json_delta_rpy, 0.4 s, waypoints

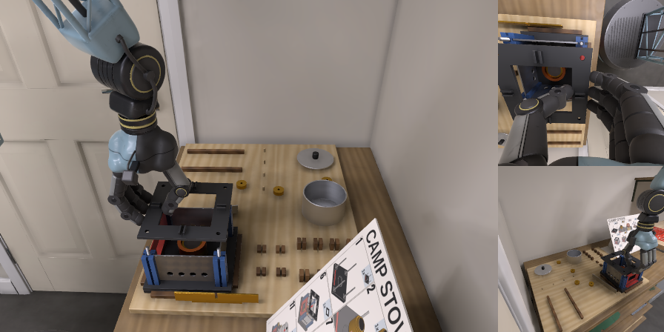R 494 80 153, -3 2 -100, -99 12 3, 25, tips 0 -26 175, 30 22 178, 0 22 178, -30 22 177. Base. Camera 646 -483 634, 5 81 -58, 100 -7 -2

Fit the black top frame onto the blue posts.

{"arm": {"position": {"x": 0.1, "y": 2.0, "z": -6.0}, "rotation": {"roll": -0.4, "pitch": -0.3, "yaw": 0.0}, "grip": 0.07, "thumb": {"thumb_x": 0.0, "thumb_y": 25.1, "thumb_z": -10.1}, "index": {"index_x": 0.0, "index_y": -13.4, "index_z": -4.2}, "middle": {"middle_x": 0.0, "middle_y": -13.4, "middle_z": -4.2}, "ring": {"ring_x": 0.0, "ring_y": -12.5, "ring_z": -4.0}}, "base": {"forward": -0.2, "left": 0.0, "turn_left": -0.1}}
